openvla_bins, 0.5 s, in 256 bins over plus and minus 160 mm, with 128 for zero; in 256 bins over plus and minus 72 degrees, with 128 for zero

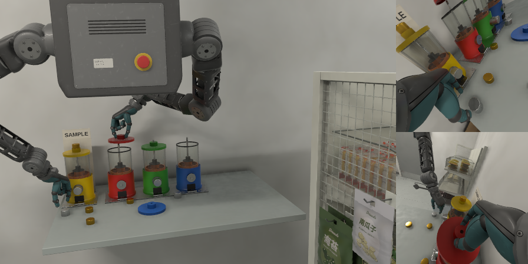R -338 14 1551, 2 100 -9, -100 2 4, 17, tips 15 25 124, 16 69 125, 7 45 63, -10 43 56. L -543 277 1416, 3 98 18, -30 18 -94, 29, tips 16 -16 124, 15 -77 126, 6 -43 74, -10 -40 66. Base. Camera 572, -3 -98 -19

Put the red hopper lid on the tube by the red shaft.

119 129 133 128 129 128 6 128 125 129 128 131 129 128 128 128 128 128 128 128 128 128 128 128 128 76 128 128 128 128 128 128 128 128 128 128 128 128 128 128 128
